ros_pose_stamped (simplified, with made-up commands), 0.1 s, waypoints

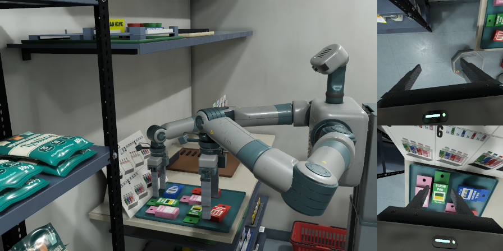R 753 25 82, 0 0 -100, -7 -100 0, 72. L 443 460 267, 0 0 -100, 0 -100 0, 128. Base. Camera 262 1459 788, 23 -94 -26, -97 -23 -2
right_pose: {position: {x: 0.7533, y: 0.0248, z: 0.0823}, orientation: {x: 0.999, y: -0.035, z: 0.000, w: 0.002}}
right_gripper: {position: 0.0718}
left_pose: {position: {x: 0.4434, y: 0.4602, z: 0.2672}, orientation: {x: 1.000, y: 0.001, z: -0.001, w: 0.001}}
left_gripper: {position: 0.1280}
base: {forward: 0.0000, left: 0.0000, turn_left: 0.000}

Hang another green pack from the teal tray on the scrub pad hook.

right_pose: {position: {x: 0.7538, y: 0.0219, z: 0.0485}, orientation: {x: 0.999, y: -0.035, z: 0.000, w: 0.002}}
left_pose: {position: {x: 0.4436, y: 0.4598, z: 0.2672}, orientation: {x: 1.000, y: 0.001, z: -0.001, w: 0.000}}
base: {forward: 0.0001, left: 0.0007, turn_left: 0.000}
